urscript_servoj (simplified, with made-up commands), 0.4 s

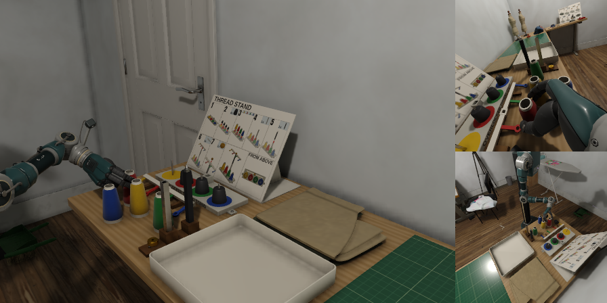R joints -5 6 -11 101 -57 -96 153, 426 -312 867, 62 -49 -61, -62 -79 0, 52, tips 15 13 124, 24 80 125, 6 80 125, -10 40 62, -22 39 56. Torso joints 806. Base. Camera -473 -1095 1384, 84 41 -35, 43 -90 -2
servoj([-0.0941, 0.1001, -0.2006, 1.7712, -0.9893, -1.6763, 2.6624])
rq_move(118)
set_thumb([0.015, 0.013, 0.124])
set_index([0.024, 0.080, 0.125])
set_middle([0.006, 0.080, 0.125])
set_ring([-0.010, 0.040, 0.062])
set_little([-0.022, 0.039, 0.056])
set_torso([0.806])
set_base([0.000, 0.000, 0.0000])

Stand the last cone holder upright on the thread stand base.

servoj([-0.1084, 0.1700, -0.2700, 1.8448, -1.0328, -1.7112, 2.5179])
rq_move(109)
set_thumb([0.015, 0.012, 0.124])
set_index([0.024, 0.082, 0.125])
set_middle([0.006, 0.082, 0.125])
set_ring([-0.010, 0.040, 0.066])
set_little([-0.021, 0.039, 0.059])
set_base([0.000, 0.000, 0.0001])
